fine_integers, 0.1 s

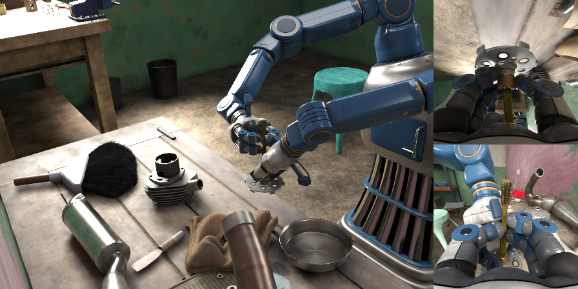R 649 -27 174, 27 96 0, 96 -27 0, 0, tips 0 -13 108, 15 10 112, -15 10 112. L 648 -11 100, 13 -63 -76, 98 21 0, 16, tips 0 23 115, 15 -17 117, -15 -15 117. Camera 1212 746 649, -44 -78 -44, -85 53 -8
64935,-2677,17386,-14143,-10665,-14093,10,0,-1292,10803,1499,988,11188,-1545,970,11188,64792,-1070,9995,15933,19705,-5873,1613,0,2278,11460,1491,-1715,11666,-1539,-1475,11663

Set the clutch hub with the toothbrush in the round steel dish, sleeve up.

65083,-1762,18030,-14106,-10691,-14145,47,0,-677,10266,1518,486,10830,-1538,535,10910,64936,-155,10738,15929,19665,-5894,113,0,1208,10888,867,-516,10966,-1077,-886,11344
